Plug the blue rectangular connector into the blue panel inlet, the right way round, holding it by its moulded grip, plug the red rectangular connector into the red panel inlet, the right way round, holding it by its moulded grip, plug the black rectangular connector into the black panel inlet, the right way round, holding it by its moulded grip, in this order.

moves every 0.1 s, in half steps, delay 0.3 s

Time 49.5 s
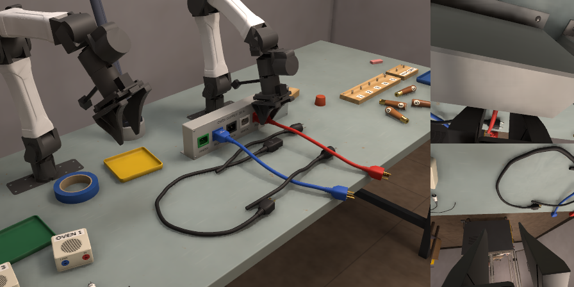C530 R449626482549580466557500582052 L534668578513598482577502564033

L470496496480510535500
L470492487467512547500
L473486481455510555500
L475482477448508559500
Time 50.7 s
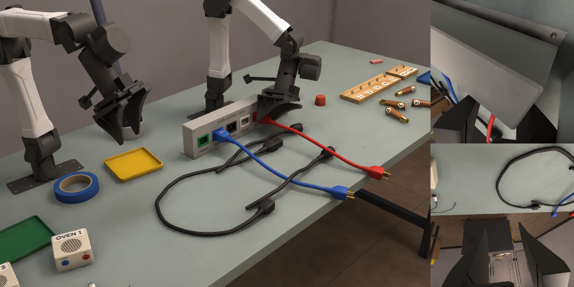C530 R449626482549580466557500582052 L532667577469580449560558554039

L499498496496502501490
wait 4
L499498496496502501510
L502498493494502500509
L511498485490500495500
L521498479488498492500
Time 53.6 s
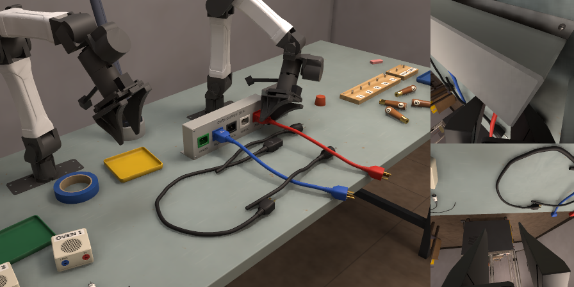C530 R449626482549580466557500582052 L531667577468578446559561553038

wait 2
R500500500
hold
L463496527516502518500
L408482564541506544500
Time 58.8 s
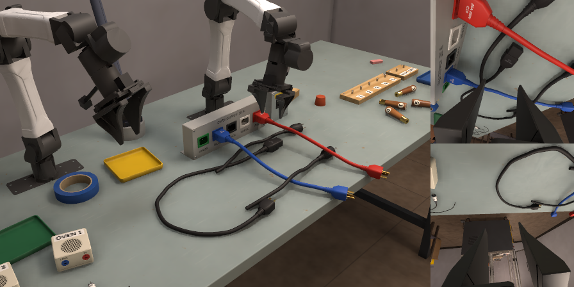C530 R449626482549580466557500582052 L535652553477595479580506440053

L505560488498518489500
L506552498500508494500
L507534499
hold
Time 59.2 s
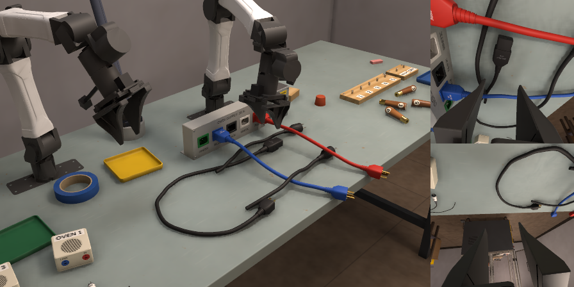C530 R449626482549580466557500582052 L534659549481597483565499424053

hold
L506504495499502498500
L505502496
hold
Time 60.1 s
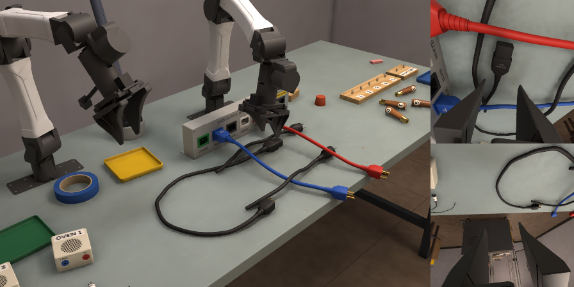C530 R449626482549580466557500582052 L534664550482597483564499423053

L498558489495502504500
L501558492
L500548494497502503500
L500536497497502503500
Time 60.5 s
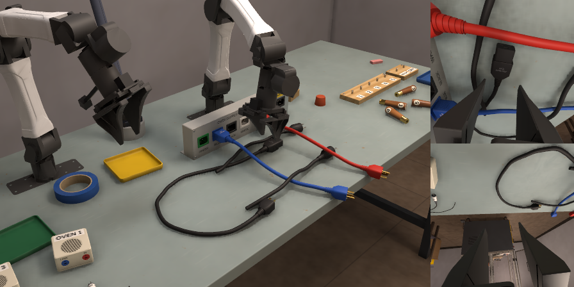C530 R449626482549580466557500582052 L534669550480597484564500423053

L500522497498502501500
hold
hold
hold
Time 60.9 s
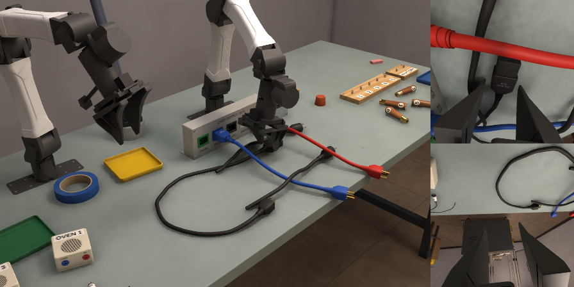C530 R449626482549580466557500582052 L533676551479596484564502423053

L502502496
L502502499497500500500
L503502500498500501500
L503504500
L503502500498500501500
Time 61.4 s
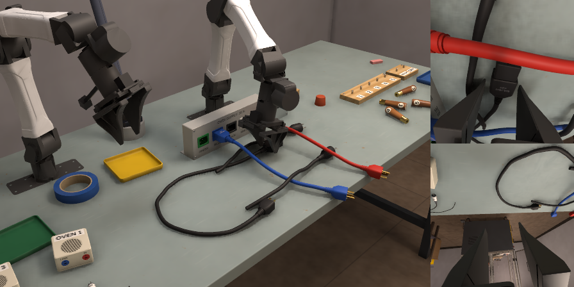C530 R449626482549580466557500582052 L533677550479596484564502423053

hold
hold
L500502497498500501460
L500502497498502501460
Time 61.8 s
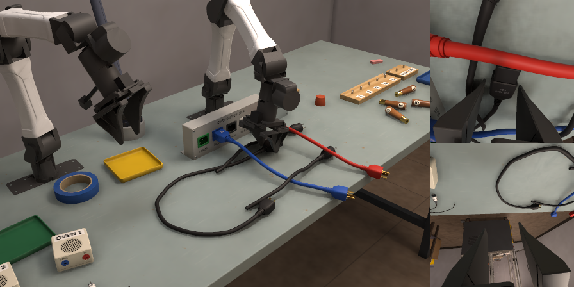C530 R449626482549580466557500582052 L534677551479596484565502424053

L499502496498502501460
L499502496498502501490
L497502497498502501490
L499502498498500501490
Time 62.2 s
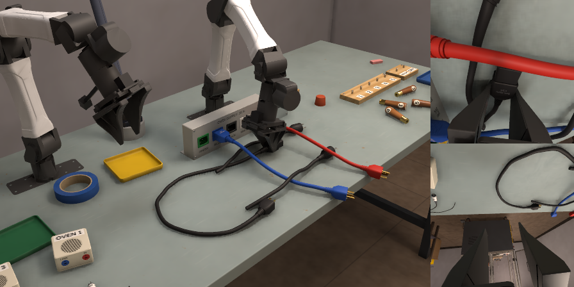C530 R449626482549580466557500582052 L534677551479596484565502424033

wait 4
L494494500500490503500
L492486499501480504500
L496480490500462503500
L501478480497446500500
L505484475497434497500
L505492475497424497500
L503496473499420498500
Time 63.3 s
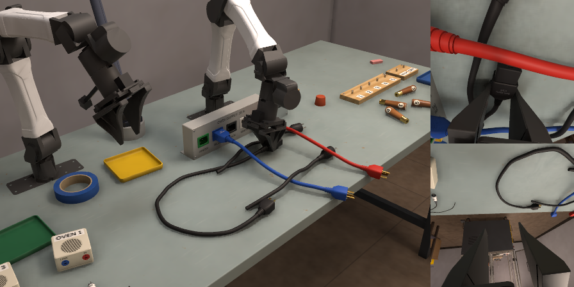C530 R449626482549580466557500582052 L534675550480596483572503431033

L502496475499418498500
L499494477499416498500
L494492481499416498500
L491488487500416497500
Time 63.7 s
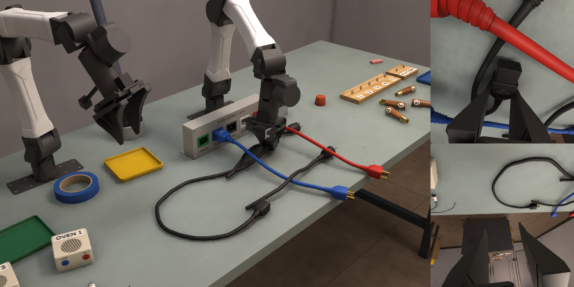C530 R449626482549580466557500582052 L533675549486597478590503457033

L488486489499416496500
L486484493500414497500
L483484496500414497500
L478480506503412497500
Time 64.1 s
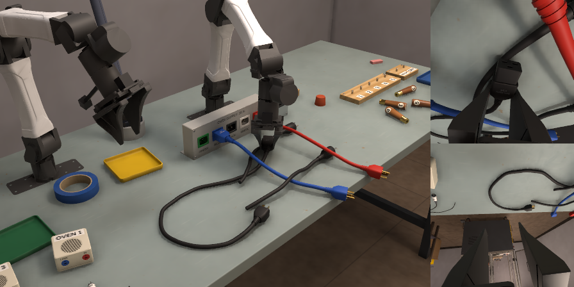C530 R449626482549580466557500582052 L531673547494597477599503490033

L473478515506412498500
L470474521507414499500
L468472525506418498500
L467474523505424496500
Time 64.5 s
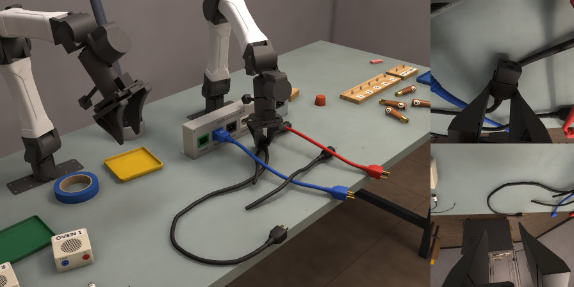C530 R449626482549580466557500582052 L528671548503597478597503525033

L470480523503434495500
L477488522
L484496522
L493498522
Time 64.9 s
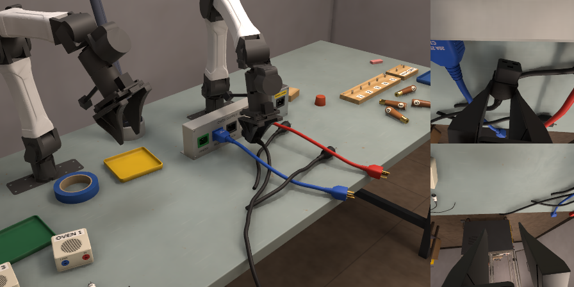C530 R449626482549580466557500582052 L521667551509598481583503556033

L499500517
hold
hold
hold
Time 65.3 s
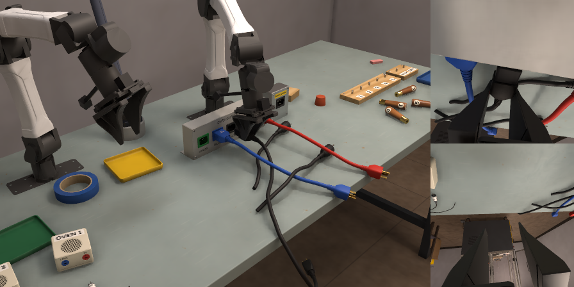C530 R449626482549580466557500582052 L519667552511598483578503563033

hold
hold
hold
hold
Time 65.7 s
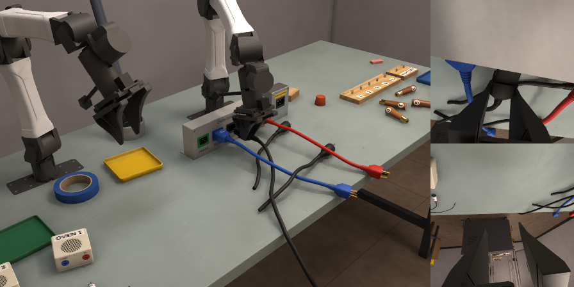C530 R449626482549580466557500582052 L519667553511598483577502564033

hold
hold
hold
hold
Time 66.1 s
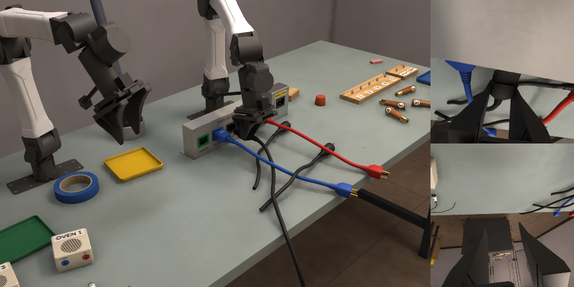C530 R449626482549580466557500582052 L519667553511598483577502564033

hold
hold
hold
hold
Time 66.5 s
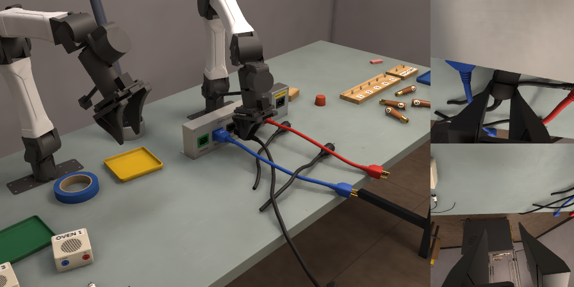C530 R449626482549580466557500582052 L519667553511598483577502564033

hold
hold
hold
hold
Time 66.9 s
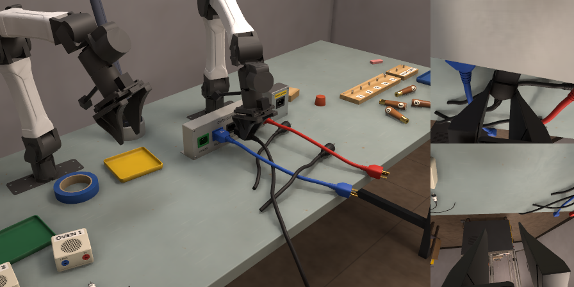C530 R449626482549580466557500582052 L519667553511598483577502564033

hold
hold
hold
hold
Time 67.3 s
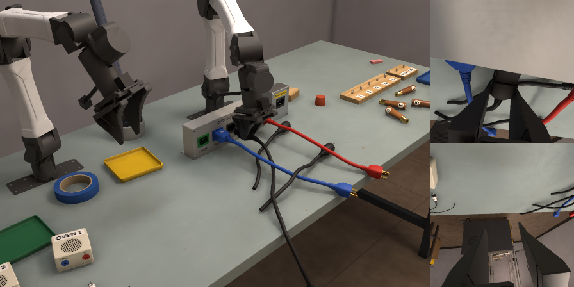C530 R449626482549580466557500582052 L519667553511598483577502564033

hold
hold
hold
hold
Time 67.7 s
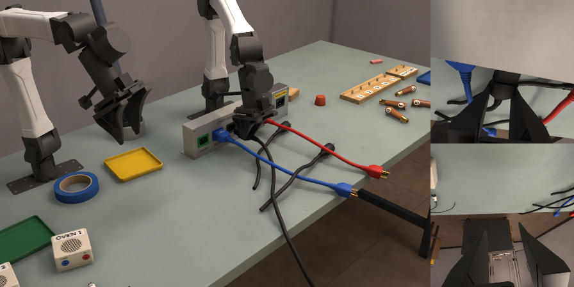C530 R449626482549580466557500582052 L519667553511598483577502564033

hold
hold
hold
hold
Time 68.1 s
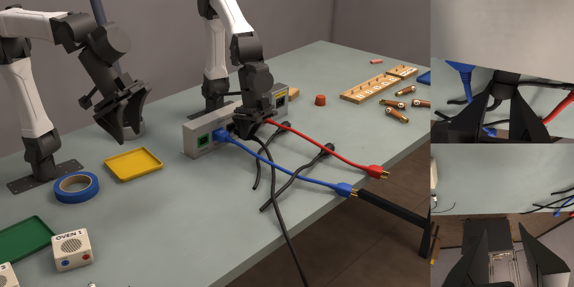C530 R449626482549580466557500582052 L519667553511598483577502564033

hold
hold
hold
hold
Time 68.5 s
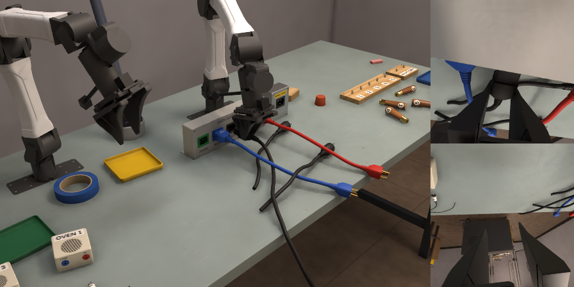C530 R449626482549580466557500582052 L519667553511598483577502564033

hold
hold
hold
hold
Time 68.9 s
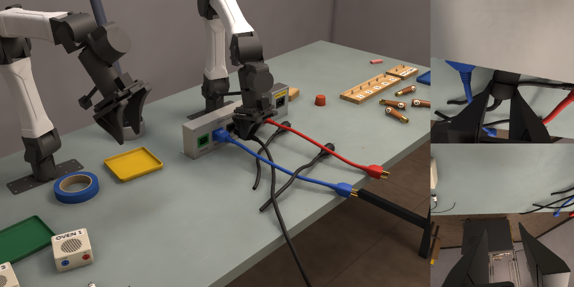C530 R449626482549580466557500582052 L519667553511598483577502564033

hold
hold
hold
hold
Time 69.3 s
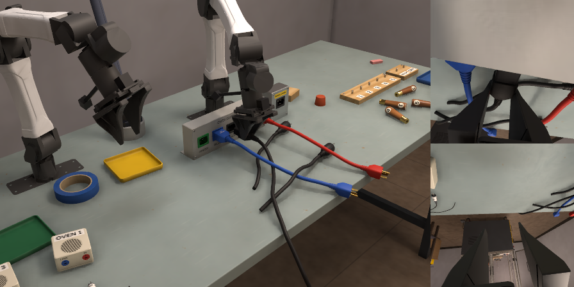C530 R449626482549580466557500582052 L519667553511598483577502564033

hold
hold
hold
hold
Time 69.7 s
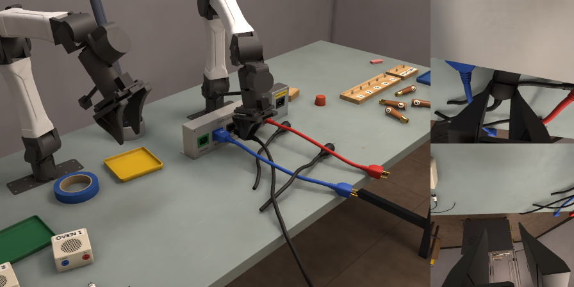C530 R449626482549580466557500582052 L519667553511598484577502564033

hold
hold
hold
hold
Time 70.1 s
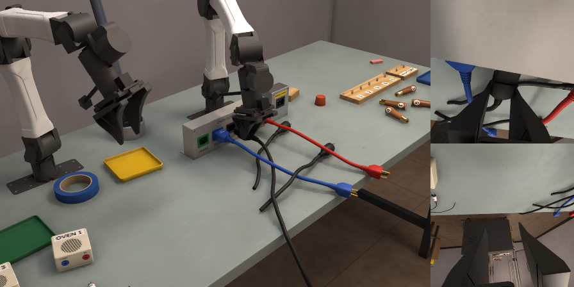C530 R449626482549580466557500582052 L519667553511598484577502564033

hold
hold
L507498505
L504502510502496496500
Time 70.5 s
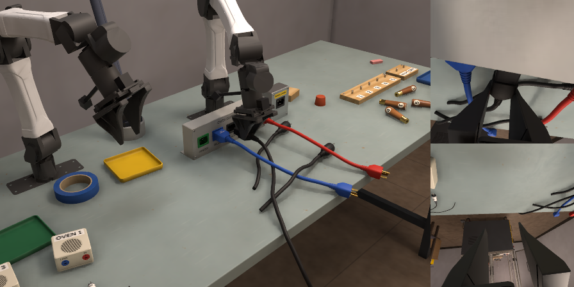C530 R449626482549580466557500582052 L519667553511598484577502564033

L499506514505496496500
L494506518506498498500
L493504519
L494500518505498496500
